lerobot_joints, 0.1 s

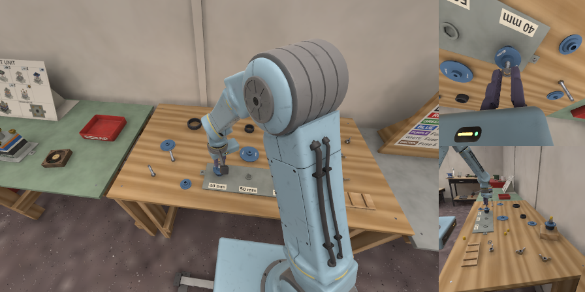R joints -38 27 -4 118 -8 42 -12, 416 250 92, -1 0 -100, -55 84 0, 17. Torso joints 508. Base. Camera 17 194 653, 65 8 -76, 12 -99 0
{"j1.pos": -37.9, "j2.pos": 26.7, "j3.pos": -3.8, "j4.pos": 117.9, "j5.pos": -7.5, "j6.pos": 41.7, "j7.pos": -12.1, "grip.pos": 24, "t1.pos": 508.2, "forward.pos": 0.0, "left.pos": 0.0, "turn_left.pos": 0.0}

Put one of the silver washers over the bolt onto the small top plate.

{"j1.pos": -37.9, "j2.pos": 27.0, "j3.pos": -3.7, "j4.pos": 118.0, "j5.pos": -7.3, "j6.pos": 41.1, "j7.pos": -12.0, "grip.pos": 0, "t1.pos": 508.1, "forward.pos": 0.0, "left.pos": -0.2, "turn_left.pos": 0.0}
